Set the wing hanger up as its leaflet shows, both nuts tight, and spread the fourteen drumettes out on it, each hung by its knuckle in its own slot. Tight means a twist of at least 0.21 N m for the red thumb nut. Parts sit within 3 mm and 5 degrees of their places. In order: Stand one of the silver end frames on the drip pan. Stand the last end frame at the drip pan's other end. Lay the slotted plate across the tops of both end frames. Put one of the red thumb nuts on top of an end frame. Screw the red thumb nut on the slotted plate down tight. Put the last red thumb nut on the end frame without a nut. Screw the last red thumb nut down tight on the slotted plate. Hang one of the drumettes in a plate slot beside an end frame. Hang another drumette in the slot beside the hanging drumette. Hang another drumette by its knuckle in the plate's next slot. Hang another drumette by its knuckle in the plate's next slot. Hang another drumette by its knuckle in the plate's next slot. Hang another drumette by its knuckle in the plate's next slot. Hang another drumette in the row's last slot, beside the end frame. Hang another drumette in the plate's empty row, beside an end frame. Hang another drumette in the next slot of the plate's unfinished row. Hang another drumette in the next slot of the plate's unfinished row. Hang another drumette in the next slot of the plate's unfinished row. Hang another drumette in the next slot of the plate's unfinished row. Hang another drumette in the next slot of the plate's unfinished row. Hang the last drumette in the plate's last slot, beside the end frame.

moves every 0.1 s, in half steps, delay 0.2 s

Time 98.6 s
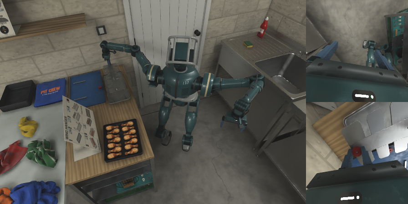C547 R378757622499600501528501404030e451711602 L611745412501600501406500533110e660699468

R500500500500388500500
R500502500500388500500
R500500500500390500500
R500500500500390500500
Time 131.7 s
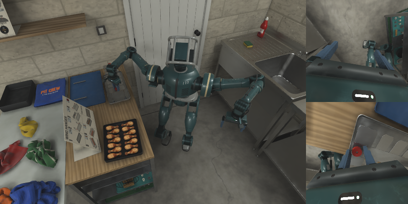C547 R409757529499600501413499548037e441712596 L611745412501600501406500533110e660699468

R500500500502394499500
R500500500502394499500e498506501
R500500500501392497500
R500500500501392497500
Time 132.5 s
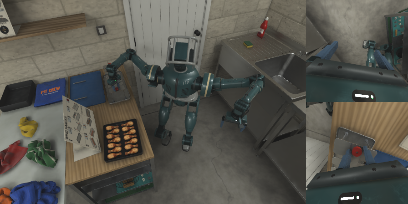C547 R409757529499600501454500411037e440714596 L611745412501600501406500533110e660699468

R500500500502392499500
R500500500502392499500
R500500500501392497500
R500500500501398497500
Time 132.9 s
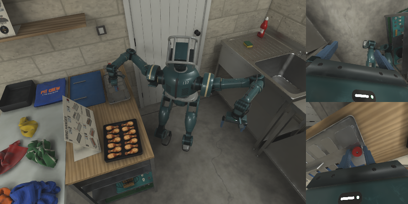C547 R409757529499600501532501405037e439715596 L611745412501600501406500533110e660699468

R500500500500436500500
R500500500500476500500
hold
hold
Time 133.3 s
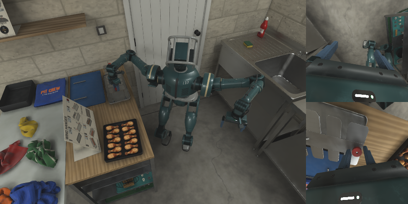C547 R409757529500600501573501431037e439717596 L611745412501600501406500533110e660699468

hold
R500500500501546502478
R500500500499590503500
R500500500498606501500
R500500500498608501500
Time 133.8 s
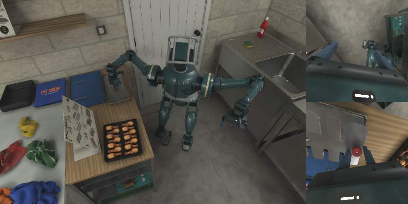C547 R409757529499600501547501412027e440715596 L611745412501600501406500533110e660699468

R500500500498608501500e506482499
R500500500498608501500
R500500500498608501500
R500500500498608501500
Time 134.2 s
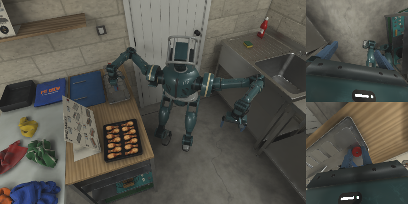C547 R409757529499600501480501402026e441711596 L611745412501600501406500533110e660699468

R500500500498608501500e509480500
R500500500498610501500
R500500500497608504500
R500500500499608503500
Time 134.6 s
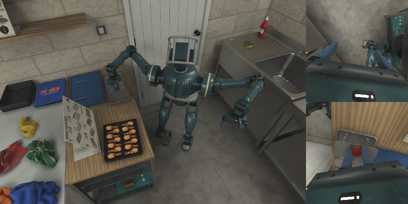C547 R409757529500600501416501446026e443705595 L611745412501600501406500533110e660699468

R500500500499608503500
R500500500499608503500e512474496
R500500500499608503500
R500500500499608503500e510476493
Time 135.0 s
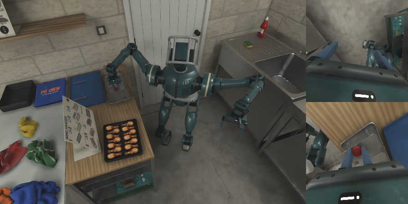C547 R409757529500600501403500524026e445699594 L611745412501600501406500533110e660699468

R500500500499608503500e504492498
R502500499500608500500
R502500499500608500500e500498500
R502500499498608501500e503500501
